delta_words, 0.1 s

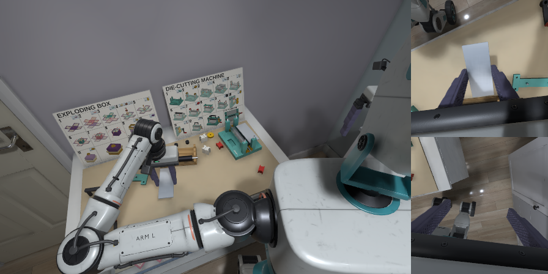R 510 528 499, 0 100 0, 100 0 -2, 128. L -181 655 405, 0 100 0, -100 0 -9, 52. Base. Camera 784, -4 73 69, 100 6 0

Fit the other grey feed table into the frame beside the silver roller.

R right 0 tipaway 0 L right 38 up 12 away 38 ccw 3 close 10 B500500500
